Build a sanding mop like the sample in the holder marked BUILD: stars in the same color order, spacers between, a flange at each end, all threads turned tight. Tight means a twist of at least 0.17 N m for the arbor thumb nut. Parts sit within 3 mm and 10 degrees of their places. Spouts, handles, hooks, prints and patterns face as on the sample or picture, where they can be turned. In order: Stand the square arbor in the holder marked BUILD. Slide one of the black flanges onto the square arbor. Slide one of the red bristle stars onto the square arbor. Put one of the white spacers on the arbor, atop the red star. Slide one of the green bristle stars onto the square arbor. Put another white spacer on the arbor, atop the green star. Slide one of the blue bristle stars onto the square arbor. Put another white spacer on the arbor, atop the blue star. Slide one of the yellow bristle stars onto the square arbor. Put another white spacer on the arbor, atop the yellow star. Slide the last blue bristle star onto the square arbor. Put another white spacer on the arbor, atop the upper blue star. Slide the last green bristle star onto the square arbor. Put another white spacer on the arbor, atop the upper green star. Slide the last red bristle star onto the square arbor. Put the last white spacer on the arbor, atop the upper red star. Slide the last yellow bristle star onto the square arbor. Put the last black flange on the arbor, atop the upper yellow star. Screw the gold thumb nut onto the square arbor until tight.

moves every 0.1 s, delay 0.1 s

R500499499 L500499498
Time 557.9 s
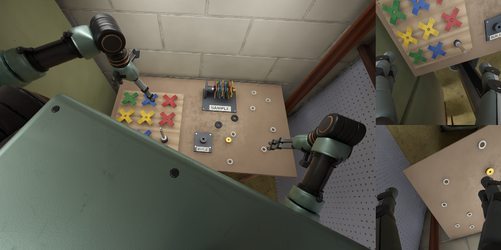C565 R595656294500600500411500546126t500425646i512574647m488574647e561623227 L449629347500600500589500454126t500575645i512426647m488426647e382570305 E527566

E490500
E464500
E431500
R501500498 E406500
E397500
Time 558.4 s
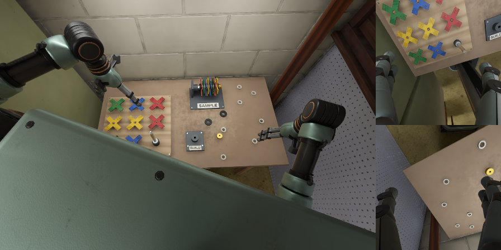C565 R584656310500600500405500530126t500425646i512574647m488574647e561623238 L431629337500600500595500470126t500575645i512426647m488426647e372571284 E518566

E410500
E442500
hold
hold
hold
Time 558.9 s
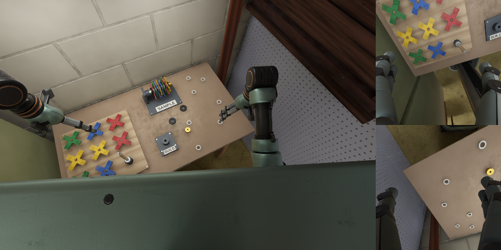C565 R553656335500600500400500494126t500425646i512574647m488574647e557623260 L400629306500600500600500506126t500575645i512426647m488426647e364571236 E497566

hold
hold
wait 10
R499499499501497501500t500504500i500496500m500496500 L503500498500502499500t500496500i500504500m500504500
R496498499502494501500t500512500i500488500m500488500 L505503496499505496500t500488500i500512500m500512500
R493498498504490501500 L509507494498509493500t500488500i500512500m500512500
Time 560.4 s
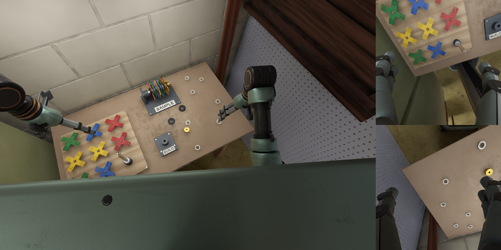C565 R551656336499600500400500490126t500427646i512571647m488571647e557623260 L400629305502600500600498505126t500573646i512428647m488428647e364571234 E496566

R490498498506486502500t500510499i500489499m500489499 L511509493497512491500t500490500i500511500m500511500
R489498498506483503500t500507499i500490499m500490499 L514510492497513489500t500493500i500511500m500511500
R489498498506483504500t500506500i500489500m500489500 L515510492498514488500t500494500i500511500m500511500
R489497499506483504500t500506500i500488500m500488500 L515510493499514487500t500494500i500511500m500511500
R489497499505483504500t500506500i500487498m500487498 L515509493499513487500t500494500i500511500m500511500
